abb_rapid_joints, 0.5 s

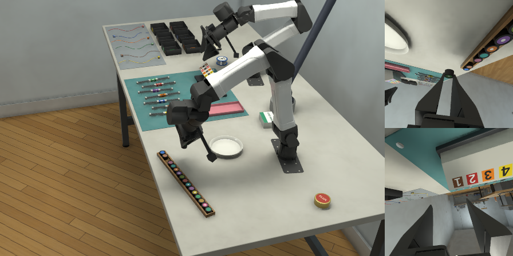R joints -3 -55 151 30 86 -4, 285 -303 106, 81 3 -59, -4 100 -1, 75. L joints -12 12 106 52 50 -74, 418 299 68, 27 -60 -76, 91 41 0, 20. Camera 530 1583 1011, -9 -82 -56, -100 10 1
T_ROB_R: MoveAbsJ [-2.9,-54.7,151.4,29.7,86.1,-3.9], vmax, fine, tool0;
T_ROB_R: g_MoveTo 75.0;
T_ROB_L: MoveAbsJ [-12.2,12.3,105.7,52.0,50.2,-74.3], vmax, fine, tool0;
T_ROB_L: g_MoveTo 19.8;

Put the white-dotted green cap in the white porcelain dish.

T_ROB_L: MoveAbsJ [-12.0,-4.0,124.0,49.7,49.4,-72.5], vmax, fine, tool0;
T_ROB_L: g_MoveTo 17.5;
